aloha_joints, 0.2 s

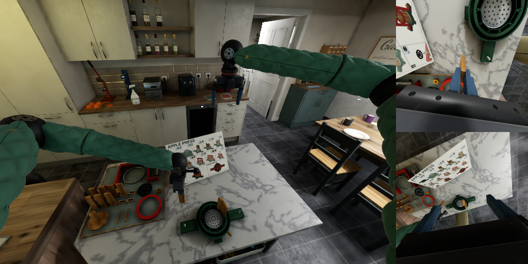R joints 108 46 -92 104 -76 97 -122, 761 -208 571, 0 0 -100, 0 -100 0, 110. L joints 90 32 -116 122 75 -68 -2, 571 34 177, 0 0 -100, -100 10 0, 9. Torso joints 906. Base. Camera 156 -11 824, 82 -9 -56, -10 -99 0
[1.577, 0.552, -2.021, 2.134, 1.312, -1.194, -0.035, 0.08, 1.878, 0.806, -1.611, 1.809, -1.328, 1.693, -2.127, 1.00, 0.906, 0.000, 0.000, 0.000]

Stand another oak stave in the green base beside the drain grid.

[1.562, 0.443, -1.990, 2.102, 1.328, -1.214, 0.009, 0.00, 1.879, 0.806, -1.611, 1.809, -1.327, 1.694, -2.127, 1.00, 0.905, 0.000, 0.000, 0.000]
